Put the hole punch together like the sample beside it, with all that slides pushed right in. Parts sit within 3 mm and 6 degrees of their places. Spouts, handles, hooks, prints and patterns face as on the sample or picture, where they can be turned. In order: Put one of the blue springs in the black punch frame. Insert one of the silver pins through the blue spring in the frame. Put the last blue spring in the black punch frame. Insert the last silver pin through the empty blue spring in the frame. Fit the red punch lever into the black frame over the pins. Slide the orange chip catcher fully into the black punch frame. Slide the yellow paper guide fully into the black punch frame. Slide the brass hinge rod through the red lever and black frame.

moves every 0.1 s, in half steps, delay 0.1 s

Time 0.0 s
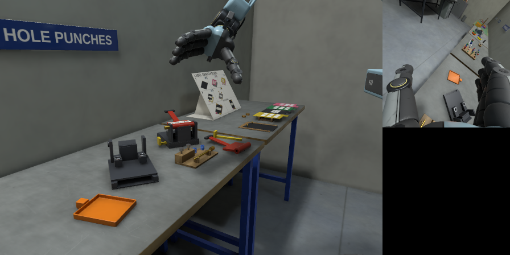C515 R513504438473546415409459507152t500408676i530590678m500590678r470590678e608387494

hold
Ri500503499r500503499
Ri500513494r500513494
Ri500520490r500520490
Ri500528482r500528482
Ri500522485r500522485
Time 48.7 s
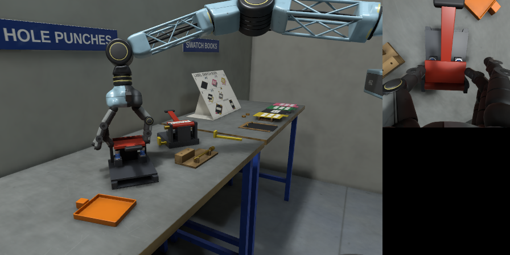C515 R448564458505598482406498466092t500439676i530595676m500554678r470603673e555465487

R500508502
R502504500
hold
R500496500
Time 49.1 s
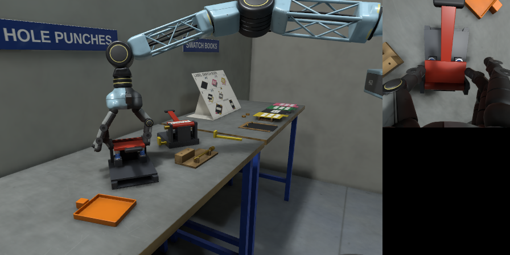C515 R448565458505598482406498466092t500439676i530595676m500554678r470603673e554466487

hold
hold
R502496500
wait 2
R502500500t500517499m500476497r500503498
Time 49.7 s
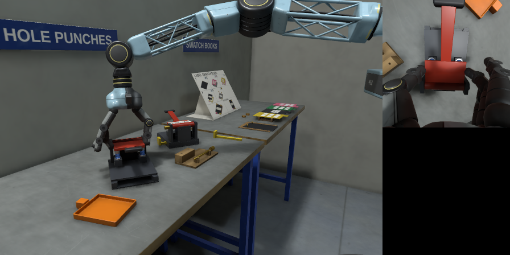C515 R448565458505598482406498466094t500439676i530595676m500556678r470602674e554466487

R502502500t500501500m500499500r500501500
Rt500499500m500501500
hold
Rt500499500m500499500
Rt500499500i500502499m500500501
R500500500t500494500i500507497m500505500r500505497
Rt500487500i500517491m500514500r500513491
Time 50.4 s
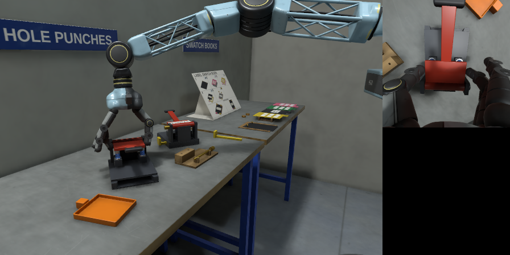C515 R448565458505598482406498466100t500436676i530597676m500559678r470604673e554466487

R500502502506500503500t500484500i500517490m500516500r500511492
R499504506514500505500t500486500i500515490m500514500r500514489
R497506508523500508500t500490500i500512491m500511499
R497510510531500511500t500493500i500511491m500509499
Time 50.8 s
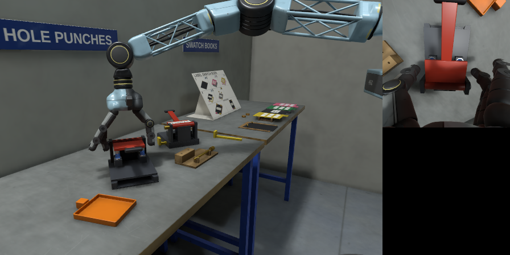C515 R448566459502599489406498466131t500420676i530614665m500574679r470615665e554462485

R497512512535500513500t500494500i500508493r500508493
R497512516537500513500t500495499r500505496
R497512514537500513500t500498499r500505496
R495512512533498513500t500506500m500497501
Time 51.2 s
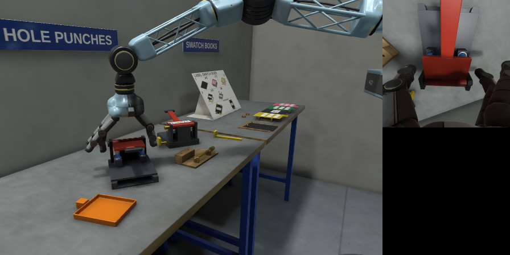C515 R447569462494599514406499466145t500414676i530624658m500582678r470623659e554454476

R497508510527498511500t500510500m500494500
R499504508520500506500t500512500m500490500
R500502502510500503500t500510500m500489500
Rt500507500m500489500
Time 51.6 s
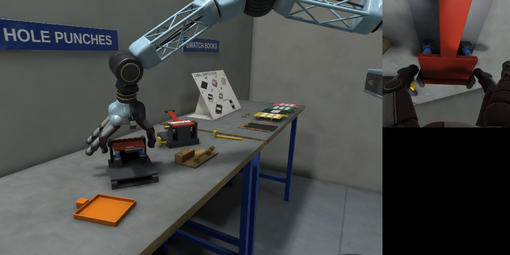C515 R447571464488595530406499466126t500424676i530624657m500574678r470623659e553451470

R500500502t500505500m500495500
Rt500499501m500492501r500501499
Rt500509502i500495505m500474501r500498501
Rt500522503i500493506m500457498r500495504
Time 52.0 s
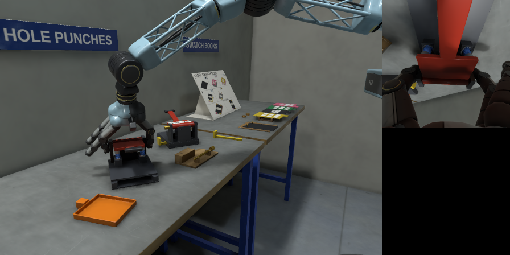C515 R446571464487594531406499466118t500427677i530624658m500568678r470622660e553451469

R504500496500508500500t500528502i500493506m500453496r500492506
R509500491500514500500t500529501i500490508m500450494r500493505
R512500483500520500500t500530500i500494505r500496503
R516498479500526500500i500495503r500499501e495506484
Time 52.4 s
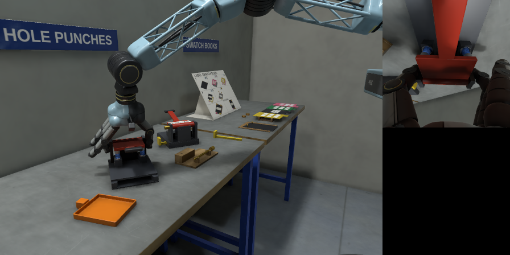C515 R447571464489594531405498470115t500429677i530613667m500567678r470608670e552452467

R520498476500530500500e495508486
R522498478500528500500t500525500i500497502r500501499e495504484
R520498480500526500500t500515500i500494504m500454495
R520500478500526498500t500512500m500456495
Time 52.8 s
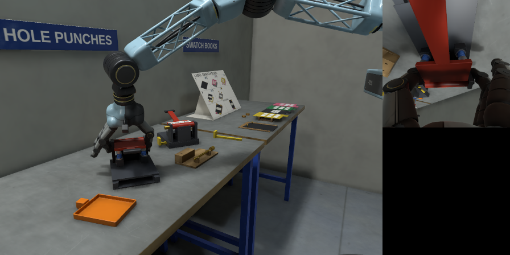C515 R449571460495594533400498491102t500441678i530607671m500566678r470608670e551453464

R520500476500522500500t500510500i500497502m500459496r500497502
R516498481500516500500t500509500m500461497r500495503
Rt500505500m500465499
R509498485t500502500i500501499m500469499r500498501
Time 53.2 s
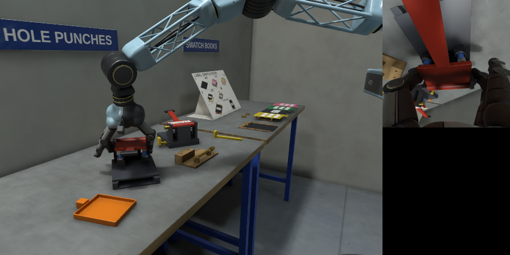C515 R451572459498594533400498500105t500440678i530604673m500569678r470605672e551454463

Rt500501500m500472500r500498501
R507498491t500501500m500475500r500498501
Rt500501500i500498501m500478500r500498501
R502498500500500500500t500501500i500496502m500480500r500498501
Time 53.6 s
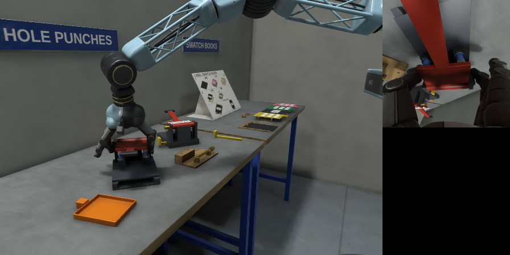C515 R451572458498594533400498501107t500437677i530604672m500567678r470602673e551454462

Rr500498501
Rt500503501i500497501m500482501r500498501
Ri500497501r500498501
Ri500497501
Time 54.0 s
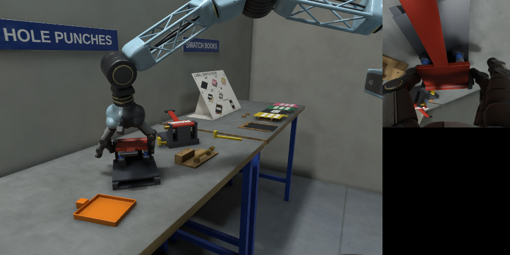C515 R451571458498594533400497501106t500436677i530600674m500565678r470600674e551454462

Rt500504500i500496502m500482500
Rt500513500i500499500m500469498r500500499
Rt500521500i500499500m500457495
Rt500522500i500499500m500456495r500499500
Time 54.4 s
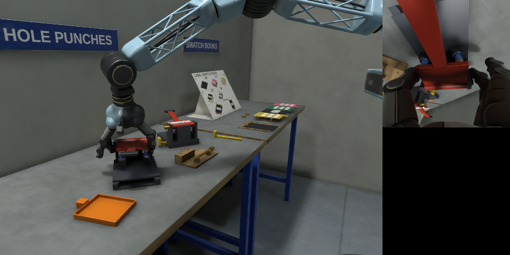C515 R451572458498594533400497501101t500439677i530597675m500563678r470599674e551454462

Rr500496502
R502498500t500521499i500498501m500457494
hold
hold
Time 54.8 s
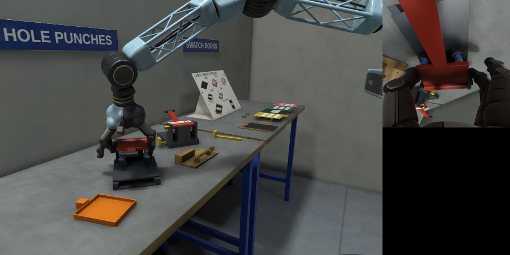C515 R451572458497594533400497500100t500439677i530595676m500562678r470596676e551453462

hold
Rr500499500
hold
hold
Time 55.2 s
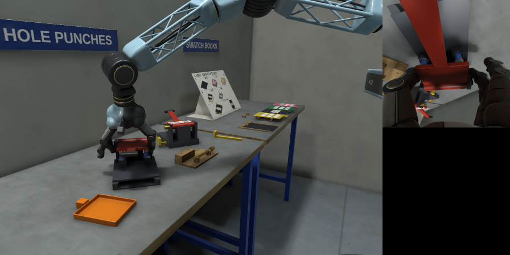C515 R451572458497594533400496501100t500439677i530595676m500562678r470594676e551453462

Rt500520500
Rm500458495
Rt500519500
Rm500459495
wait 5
Rm500460495
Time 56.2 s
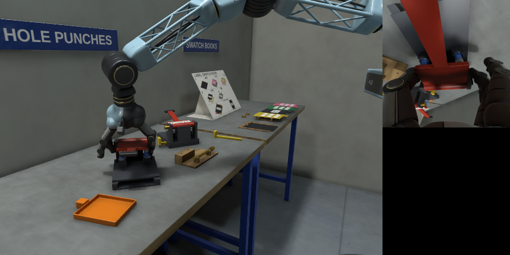C515 R451572458497594533400496501100t500439677i530595676m500562678r470594676e551453462

Rt500519500
hold
hold
hold
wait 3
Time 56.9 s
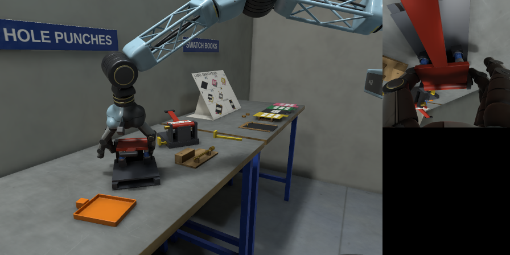C515 R451572458497594533400496501100t500439677i530595676m500562678r470594676e551453462

hold
Rt500518500
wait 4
Rm500461496
hold
hold
hold
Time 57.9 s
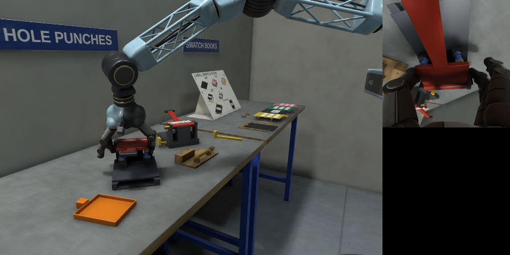C515 R451572458497594533400496501100t500439677i530595676m500562678r470594676e551453462

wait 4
R500500500500500500500
hold
hold
hold
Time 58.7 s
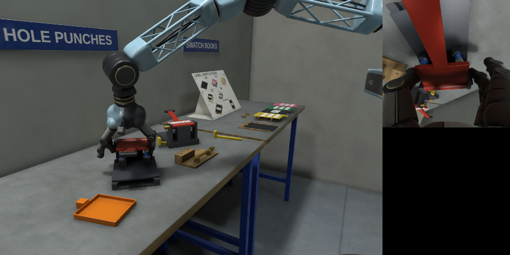C515 R451572458496594534400496501099t500439677i530595676m500562678r470594676e551453462

Rt500513500m500472498
Rt500504500m500492500
Rt500499500m500501500
hold
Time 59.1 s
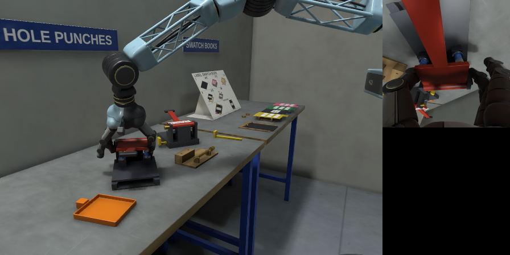C515 R451572458496594533400496501103t500437677i530595676m500564678r470594676e551453462

Rt500500501
Rt500500501m500500501
Rt500497501m500502500
Rt500488500i500511494m500510500r500511494
Rt500481500i500517491m500516500r500520489
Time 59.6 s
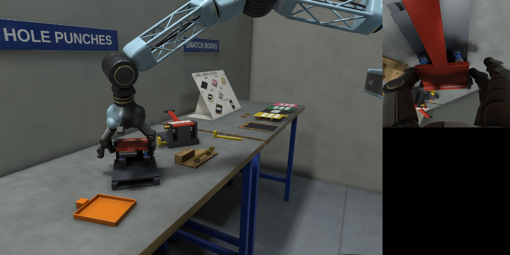C515 R451572458497594533400496501111t500433678i530596675m500567679r470596675e551453462

Rt500478499i500517491m500517500r500520489
Rt500485499i500515490r500515490
Rt500491498i500514490r500512491
Ri500511491r500509493
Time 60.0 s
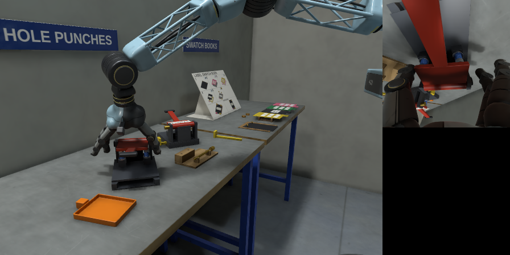C515 R451572458497594533400496501148t500413677i530617663m500584678r470618662e551453462

Rt500499499i500507494r500506495
Ri500503497r500502498
Rt500502500r500501499
Ri500501499r500503497
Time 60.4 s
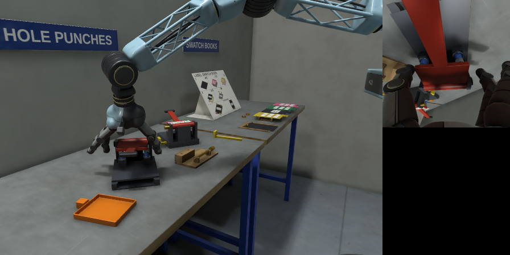C515 R451572458497594533400496501148t500413676i530624657m500584678r470622659e551453462

R502498502
R501494506498494498500
R501490512494488495500t500500499
R500488518492484495500
R500488524492482495500
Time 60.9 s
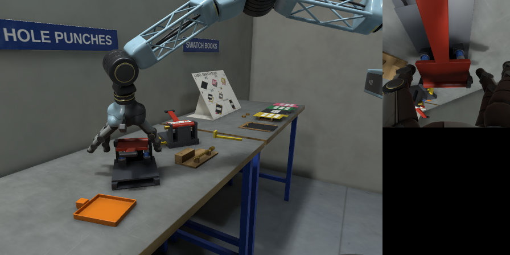C515 R451570461496595530400499491148t500413676i530624657m500584678r470622659e552452466

R500488522492482497500
R500490522492482497500t500502500m500499500r500503497
R500490518494484497500t500506500m500495499
R501492516494488497500t500509500m500492499
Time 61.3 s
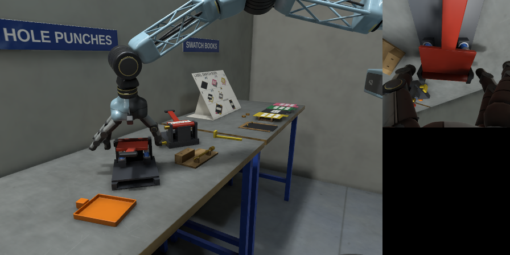C515 R451568464495597525402500479140t500417676i530624657m500581678r470622660e554449472

Rt500511500m500490500r500503497
Rt500509500m500490500
Rt500507500m500489500
Rt500505500m500501500
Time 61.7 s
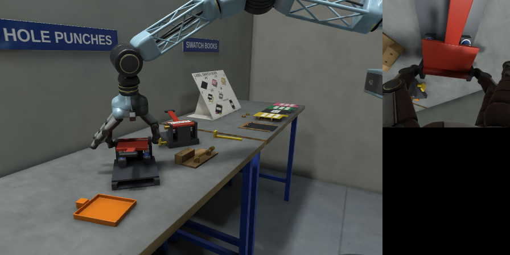C515 R451567465495597523403500477124t500426676i530624657m500573678r470621660e554449474

Rt500500501m500498500
Rt500506502i500497503m500479502r500502498
Rt500517503i500494505m500459500r500498501
Rt500527502i500493506m500448497r500494504
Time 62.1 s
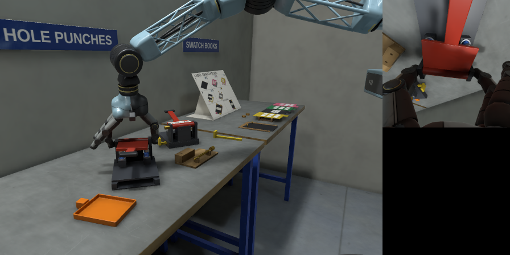C515 R451567465495597524403500477120t500428677i530621660m500571678r470617663e554449474

Ri500492506m500451497r500493505
Rt500529500i500492506m500449495r500495503
Ri500492506r500499501
Ri500492505r500501499
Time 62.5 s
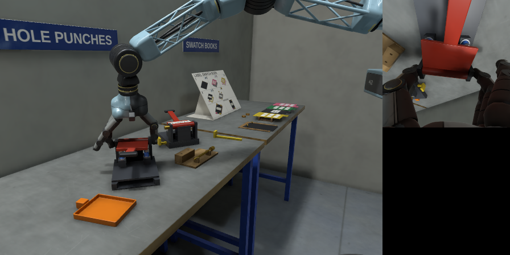C515 R451567465495597524403500477119t500429677i530613666m500571678r470606672e554449474

Ri500492505m500448495
Ri500492505r500501499
Ri500492505r500497502
Ri500492504r500495503
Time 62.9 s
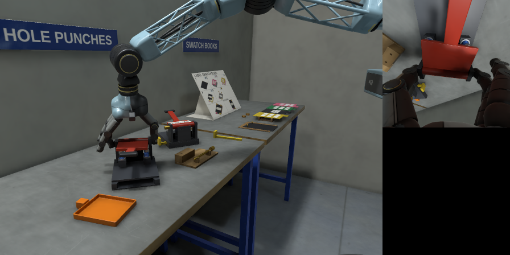C515 R451567465495597523403500477119t500429677i530603672m500571678r470608670e554449474

R502500500i500493503
R502500496500504500500
R503500492500510500500i500496502r500498501
R505500488502516500500
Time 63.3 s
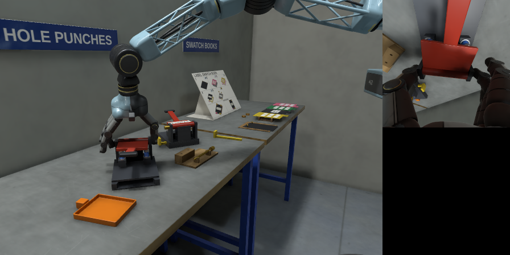C515 R451567465495597524402500479119t500429677i530596675m500571678r470603673e554449474

R505500484502520502500r500498501
R506500480500524502500
R504500476498526502500
R504500474500528502500t500530501m500450496r500498501
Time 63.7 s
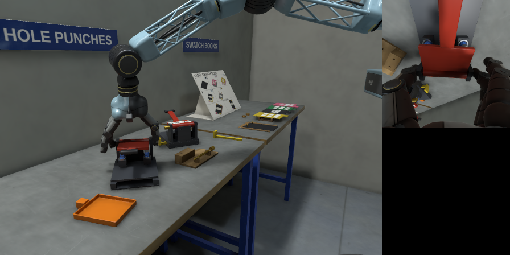C515 R452568463497597525400499491120t500427677i530594676m500570678r470601674e554449471

R505500470500526502500
R503500472500522502500
R502500474498518502500
R500500476498514500500m500449496r500498500
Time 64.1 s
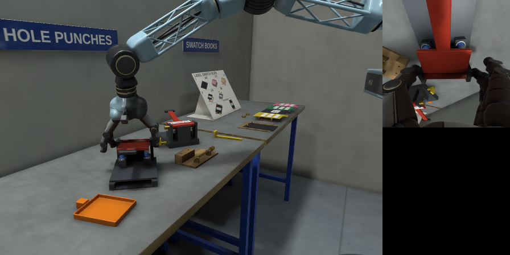C515 R452568462499597525400499500121t500426677i530594676m500570678r470600674e553450469

hold
R503500492m500451495r500498501
R506500499r500497501
R504500498500502500500
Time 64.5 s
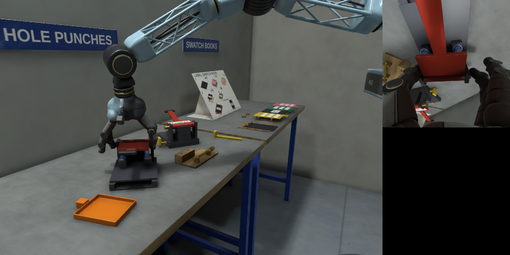C515 R452568459500597525400499504109t500433678i530594677m500566679r470596676e552451467

R504500500r500497501
R504500500
hold
R500500500
hold
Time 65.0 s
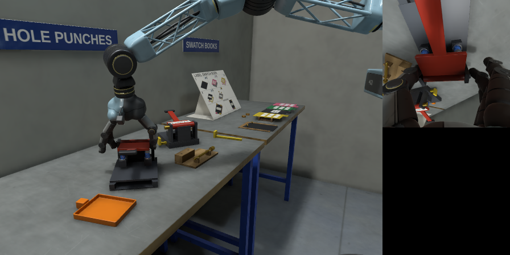C515 R452568459500597525400499504109t500432678i530594677m500565678r470594676e552451467

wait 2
Rt500520500m500463497
Rt500508501m500486501
R500500500t500499500m500501500
hold
Rm500501500
Rt500500501
Rt500498501m500502501
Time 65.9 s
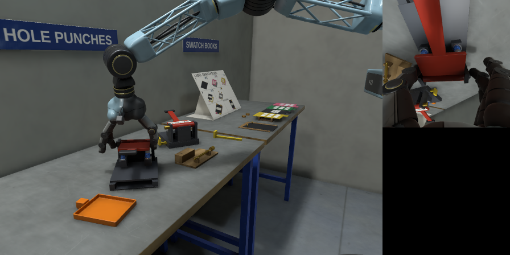C515 R452568459500597525400499505115t500429678i530594677m500568679r470594676e552451467

Rt500491500i500509496m500508500r500509496
Rt500487500i500519490m500514500r500517491
Rt500483498i500519489r500517491
Rt500489498i500515490m500507499r500516489
Rt500496498i500511491r500514489
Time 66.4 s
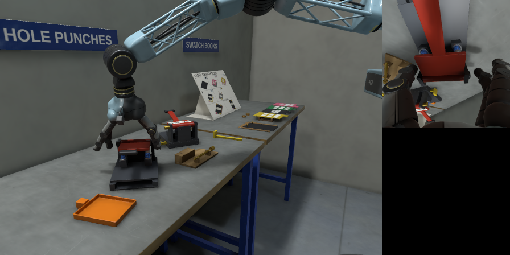C515 R452568459500597525400499504145t500413677i530615665m500581678r470614665e552451467

Rt500501499i500510492r500511491
Ri500508494r500508494
Rt500502500i500505496r500504497
Rt500502500
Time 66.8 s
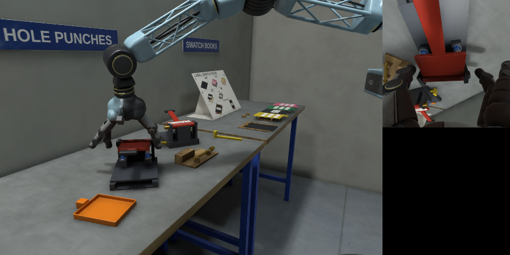C515 R452568459500597525400499504144t500415676i530624658m500581678r470625657e552451467

hold
Rr500502498
hold
R502498498500498500500m500498500r500502498
R504498496498496500500t500504500m500495500r500502498
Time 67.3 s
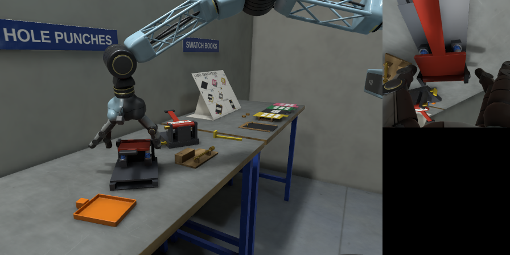C515 R452568459500597525400499504141t500416676i530624658m500581678r470623659e552451467

R507498493498494500500m500495500
R509498491498492500500t500504500m500495500
R507498489498492500500t500503500m500496500
R507498489496490500500
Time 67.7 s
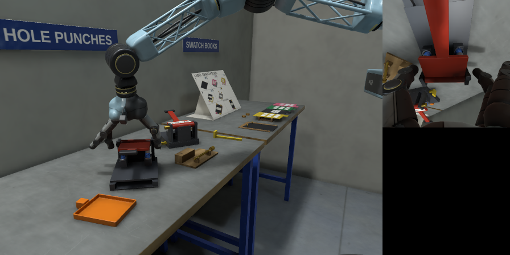C515 R453567457498597523400499498130t500421676i530624658m500574678r470622660e553448468

R507498489496490500500t500503500m500497500
R507496491498492500500t500506499m500495500
R507498491498492500500t500509499m500492500
Rt500510499m500490500
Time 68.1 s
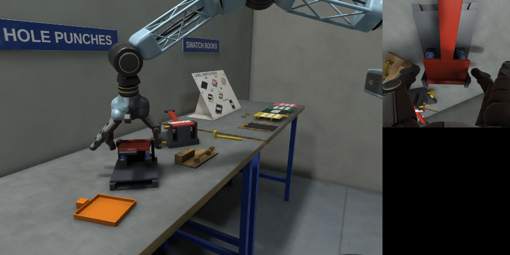C515 R455567455497598522400499491116t500428676i530624658m500568678r470622660e554446469

Rt500509500m500489500
Rt500507500m500488500
Rt500506500m500495500
Rt500507500m500500501
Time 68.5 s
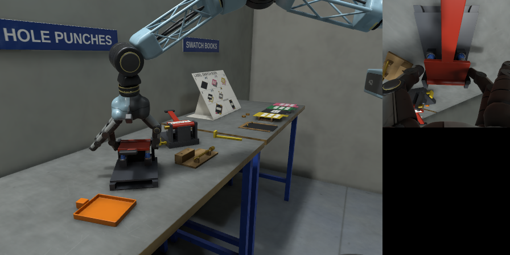C515 R455567455497598521400499491101t500436676i530624658m500559678r470622660e554446469

Rt500508500m500501500
Rt500498500m500495500
Rt500506501i500498501m500480499r500500499
Rt500517500i500495504m500463495r500497502
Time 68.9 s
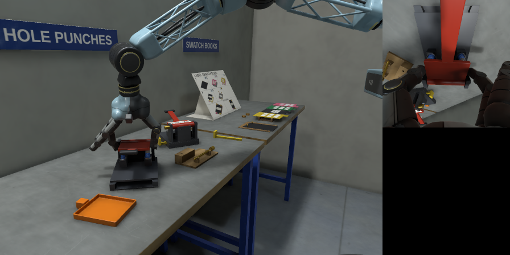C515 R455567455497598521400499491095t500439676i530621660m500557678r470620661e554446469

Rt500527498i500492507m500454491r500494505
R502498500500498500500t500527498i500493506r500494505
R504498500t500530497i500494504m500453490r500495503
R504498500498498500500t500529497i500495504m500455491r500496503
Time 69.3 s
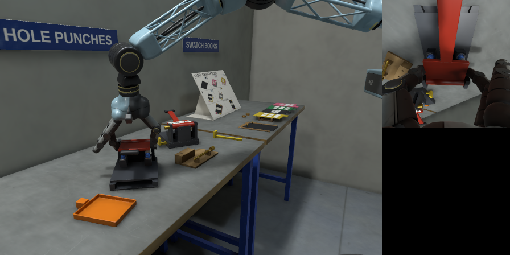C515 R455567455497598521401499490093t500440676i530612668m500556678r470612668e554446469

R504500502498496500500t500526498i500497502m500458492r500496502
Rt500524498m500460493r500494504
R504498502500498500500t500523498m500461493r500496502
R502498502500498500500i500498501m500462494r500495503
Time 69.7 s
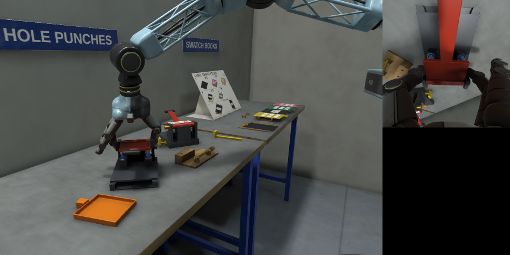C515 R455567455497598520401499488093t500440676i530608670m500556678r470606671e555446470

R502500502500498500500t500522498m500463494
R502500502500498500500i500497502m500464494r500496502
Rt500521499i500496502
hold
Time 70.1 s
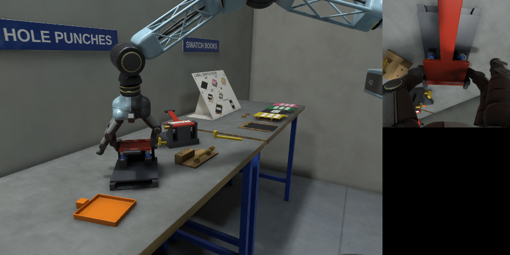C515 R455567455496598520401499486093t500440676i530602673m500556678r470599675e555445470

Ri500498501m500465495r500497501
Rt500520499i500497501r500497501
Rr500496502
Rt500521499i500497501r500496502
Ri500496502
Ri500495502
hold
Ri500498501m500466495
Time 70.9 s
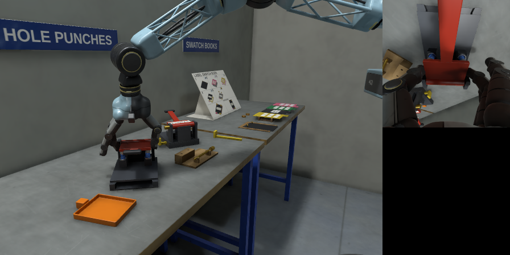C515 R455567455496598520401499486094t500439676i530596676m500556678r470595676e555445471

R502498500t500508500i500502499m500487500
Rt500501500i500503499m500501500
Rt500500499
Rt500499500
R500498500m500499500
Rt500498500m500501500
Rt500492500i500507496m500507500r500509496
Rt500489500i500516490m500512500r500517491
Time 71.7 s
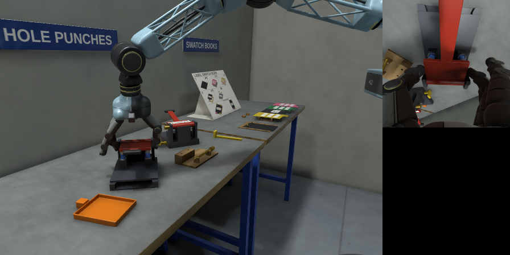C515 R455567455496598520401499486101t500436676i530599674m500560678r470597676e555445470

Rt500491500i500516490m500510500r500517490
Rt500496500i500516489m500504500r500513491
Ri500512491r500510492
Rt500501500i500509493r500512491
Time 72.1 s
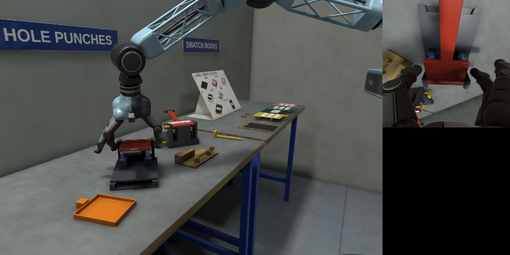C515 R455567455496598520401499486118t500428676i530619662m500569678r470615665e555445470

Ri500506495
R500498500r500506495
R500484500
R500468500m500499500
